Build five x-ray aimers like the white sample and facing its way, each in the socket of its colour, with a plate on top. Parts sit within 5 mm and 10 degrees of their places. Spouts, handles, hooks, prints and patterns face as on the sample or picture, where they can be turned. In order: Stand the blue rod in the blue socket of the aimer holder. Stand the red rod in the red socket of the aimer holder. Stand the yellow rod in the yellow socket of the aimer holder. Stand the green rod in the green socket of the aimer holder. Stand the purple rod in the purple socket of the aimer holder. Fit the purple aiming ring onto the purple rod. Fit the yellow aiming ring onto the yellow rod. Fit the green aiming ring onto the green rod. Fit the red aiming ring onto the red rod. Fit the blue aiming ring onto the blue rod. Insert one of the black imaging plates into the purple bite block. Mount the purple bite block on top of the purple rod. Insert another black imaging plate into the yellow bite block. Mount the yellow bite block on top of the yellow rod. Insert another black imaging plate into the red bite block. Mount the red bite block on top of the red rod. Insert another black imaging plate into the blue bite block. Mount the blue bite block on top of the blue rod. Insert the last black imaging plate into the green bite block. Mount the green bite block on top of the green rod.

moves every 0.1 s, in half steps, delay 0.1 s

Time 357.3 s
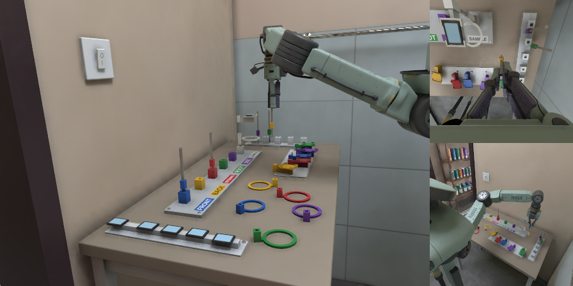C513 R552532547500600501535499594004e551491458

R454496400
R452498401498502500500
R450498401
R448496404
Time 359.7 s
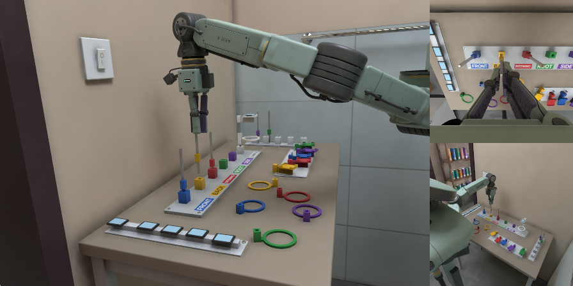C513 R488534456500600500537500593004e557502406

hold
hold
R502508500
R502516500
R500522500
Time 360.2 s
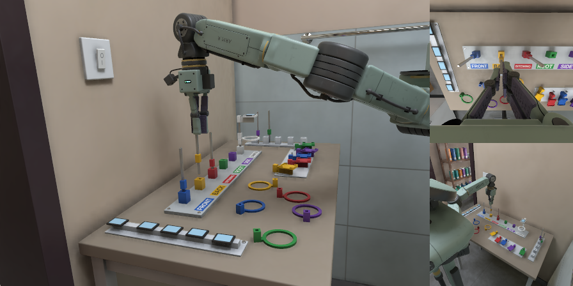C513 R488536456500600500537500593004e558503405

R500520500
R500526500
R500530500
R500530500
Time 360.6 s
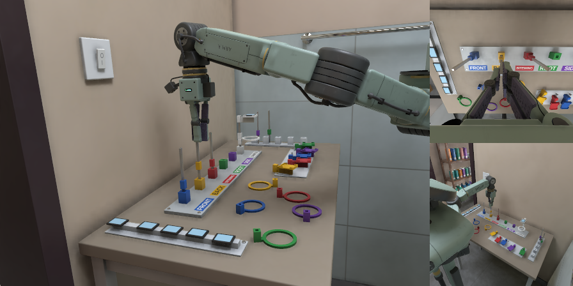C513 R488541456500600500537500593004e558506404

R500524500
R500512500
hold
hold
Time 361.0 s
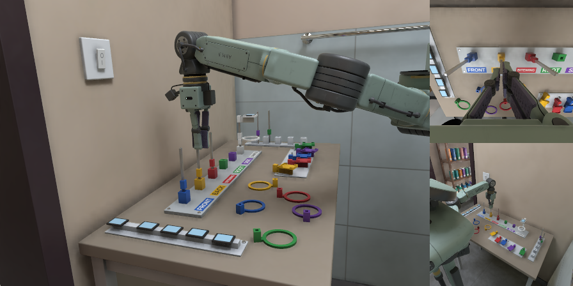C513 R488544456500600500537500593004e557507403

R500500500500500500516
hold
hold
hold
hold
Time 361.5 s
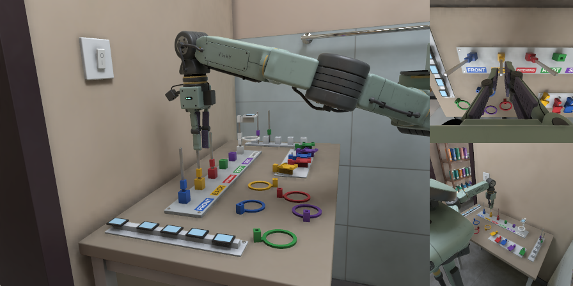C513 R488545456500600500537500593021e557507403

hold
R500492500
R500478500
R501462506
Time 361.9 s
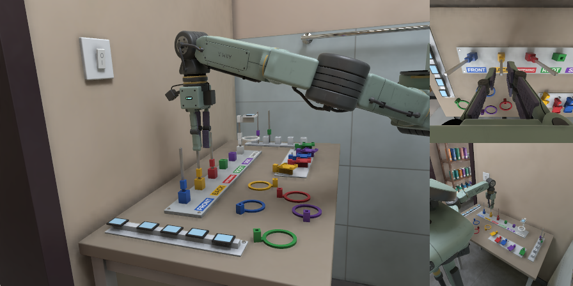C513 R488543456500600500537500593022e558506403

R505452513
R519456534
R535470565
R547486585500502500500
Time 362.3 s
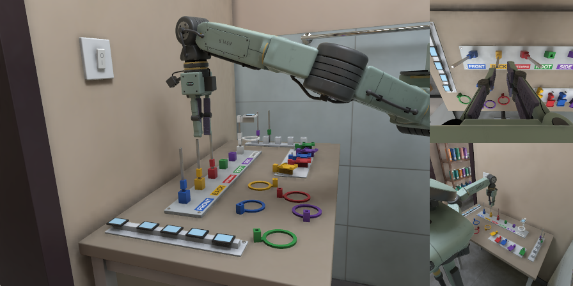C513 R490535459500600500537500593022e557502406

R551494594
R552496596500502498500
R554496600501504498500
R553496594
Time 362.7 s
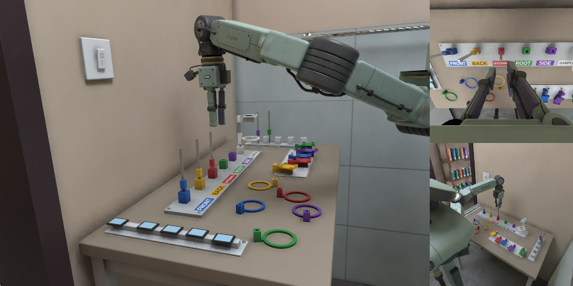C513 R502533482500600499539501592022e554499415

R553496594500502500500
R551496594500504500500
R552498596
R551498594502502500500
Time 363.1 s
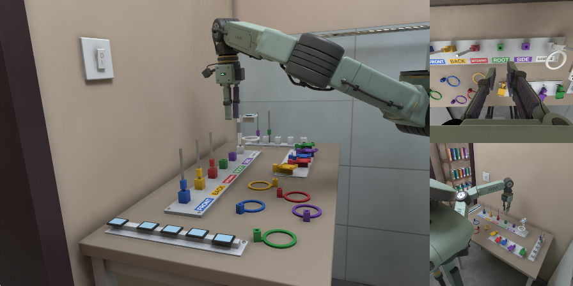C513 R513532500500600499541501591022e552497423

R552496596502502500500
R552496596500504500500
R552498596
R554500598502502500500
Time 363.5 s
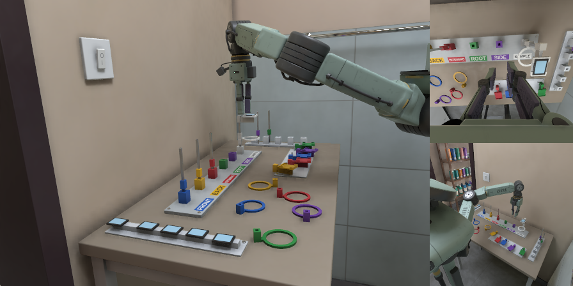C513 R524531521500600499543500590022e550494438

R553500596502502500500
R552498596502504500500
R552500598
R552500596500502500500
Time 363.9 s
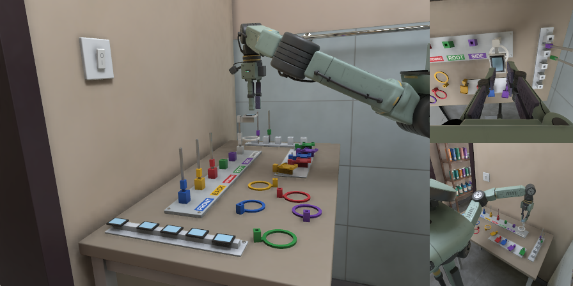C513 R537531545501600500545500589022e551492461

R552500596500504502500
R551500594
R551502592
R547502585502502500500
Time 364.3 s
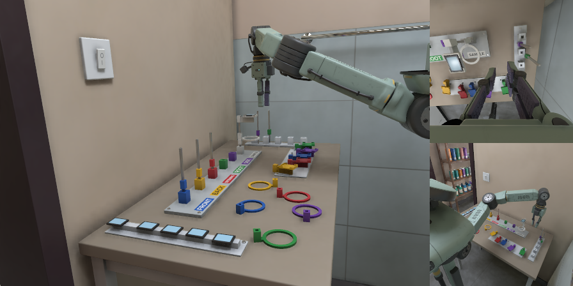C513 R548531565500600499546501589022e557493481

R539506571
R527508551
R514510530
R508510515
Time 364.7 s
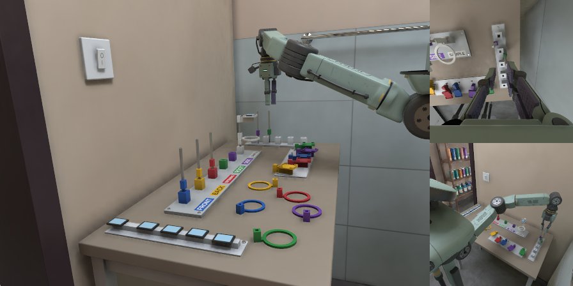C513 R556532579501600499547500588022e562494493

R503510503
R502506500
R500502498
hold
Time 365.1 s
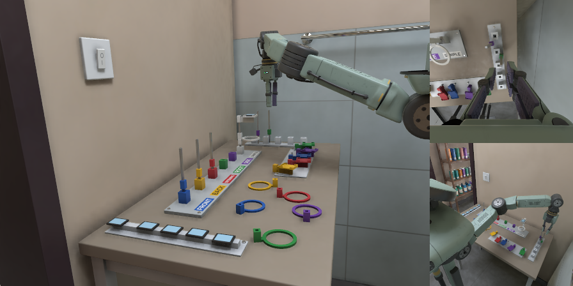C513 R556534580500600500547500588022e562495493

hold
hold
R500512500500502500500
R500526500
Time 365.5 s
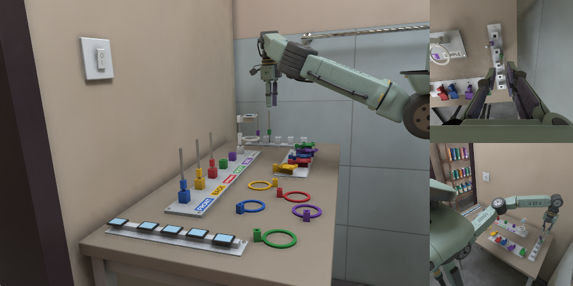C513 R556535580500600500548500588022e562495492

R500538500
R500540500
R500534498
R500522500500500500478
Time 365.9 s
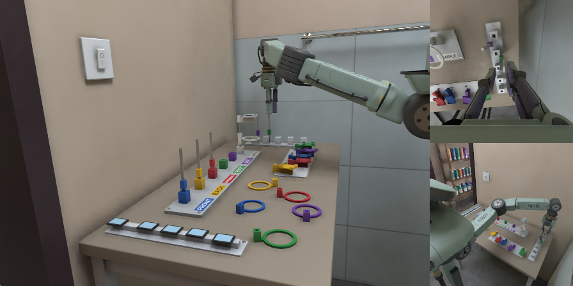C513 R556542580500600500548500588022e560498491

R500512500
R500506500
hold
hold
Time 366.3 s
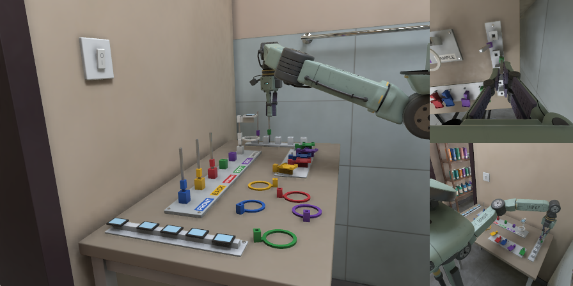C513 R556545580500600500548500588005e559499491

R500486500
R500470500
R500454492
R499450480
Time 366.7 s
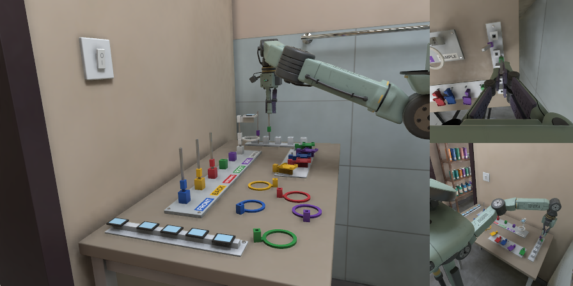C513 R556539579500600500548500588004e560497491

R494462446e481482451
R493478415498498500500e467486418
R490490397500496500500
R491496393500496498500
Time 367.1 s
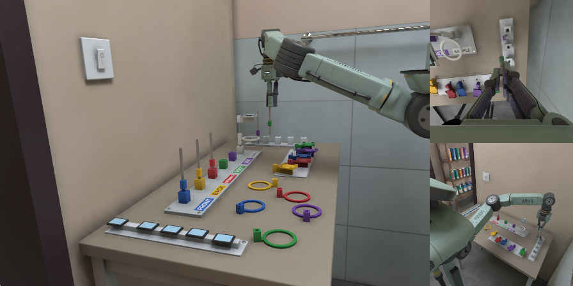C513 R555533563499600501547500588004e554493475

R489498391498496499500
R483498393498496499500
R473498393498496499500
R462498398498496499500
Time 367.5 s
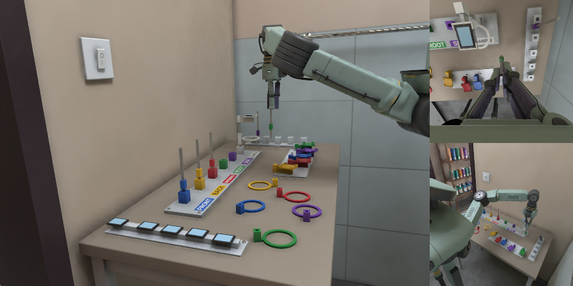C513 R551532540499600500544500590004e551491452

R450498403498496499500
R440498410500496498500
R429498415500496500500
R423498425498496500500e502520444
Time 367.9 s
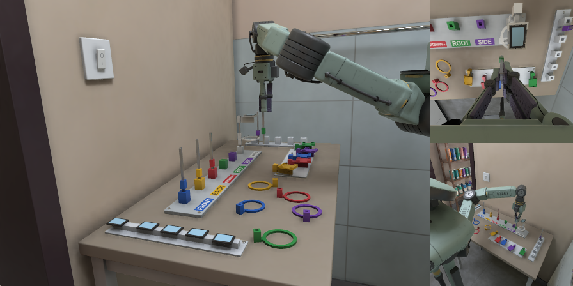C513 R538532520500600501541499591004e551494434

R417498435498496500500
R408498441498496500500
R409498445500496500500
R412500448500496502500
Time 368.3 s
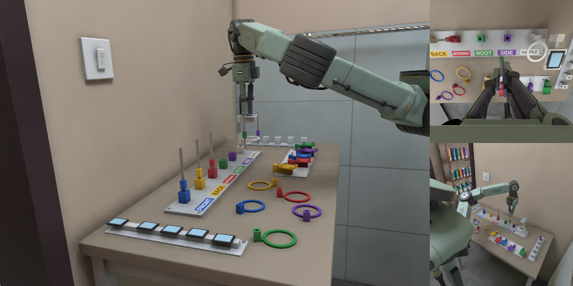C513 R519531507501600500539500592004e551497427

R427502457
R442504465499498502500
R462508479
R479510489
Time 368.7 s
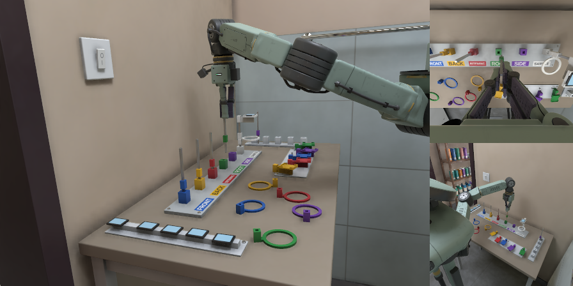C513 R507532500500600500537500593004e551498426

R493510496
R500508498
R502504500
hold
